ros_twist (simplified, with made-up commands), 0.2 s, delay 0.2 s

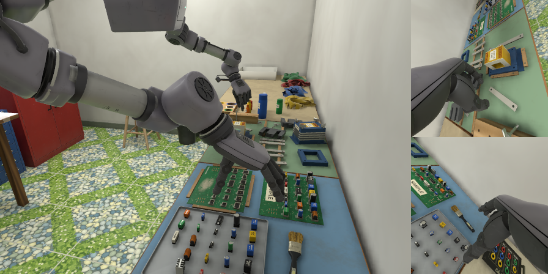R 219 -350 1000, 0 0 -100, 100 0 0, 96, tips 15 -12 123, 26 105 124, 5 106 125, -16 106 122, -40 102 103. L 322 533 900, 20 7 -98, -32 95 1, 25, tips 15 -19 125, 23 -74 125, 5 -44 74, -11 -40 66, -27 -38 60. Base. Camera 142 -811 1316, -1 92 -40, 100 0 -2

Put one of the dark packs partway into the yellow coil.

right_twist: {linear: {x: 0.000, y: 0.000, z: 0.000}, angular: {x: 0.00, y: 0.00, z: 0.00}}
right_gripper: {position: 0.096}
right_thumb: {thumb_x: 0.000, thumb_y: 0.000, thumb_z: 0.000}
right_index: {index_x: 0.000, index_y: 0.000, index_z: 0.000}
right_middle: {middle_x: 0.000, middle_y: 0.000, middle_z: 0.000}
right_ring: {ring_x: 0.000, ring_y: 0.000, ring_z: 0.000}
right_little: {little_x: 0.000, little_y: 0.000, little_z: 0.000}
left_twist: {linear: {x: 0.133, y: -0.094, z: -0.037}, angular: {x: -0.24, y: 0.43, z: 0.80}}
left_gripper: {position: 0.025}
left_thumb: {thumb_x: 0.000, thumb_y: 0.000, thumb_z: 0.000}
left_index: {index_x: 0.000, index_y: 0.000, index_z: 0.000}
left_middle: {middle_x: 0.000, middle_y: 0.000, middle_z: 0.000}
left_ring: {ring_x: 0.000, ring_y: 0.000, ring_z: 0.000}
left_little: {little_x: 0.000, little_y: 0.000, little_z: 0.000}
cmd_vel: {linear: {x: 0.000, y: 0.000}, angular: {z: 0.00}}
